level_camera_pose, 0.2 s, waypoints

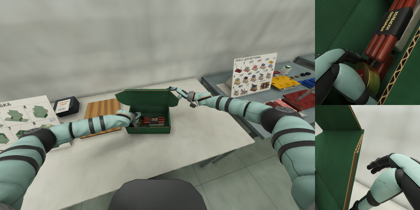R 75 457 477, -76 65 6, -44 -57 69, 81, tips 8 -8 104, 18 86 105, 3 87 105. L -124 596 385, 1 100 3, -34 3 -94, 81, tips 13 7 102, 18 -89 104, 4 -88 105. Base. Head 0 43. Camera 1409, 0 74 67, 100 0 0
R519614369424565506456443569081t500500500i500500500m500500500 L469649346501600503466503406081t500500500i500500500m500500500 B500500500 E500500

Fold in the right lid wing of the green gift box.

R514614368424565505456443569081t507499500m500501500 L469650346500600502466502406081t501499500m500501501
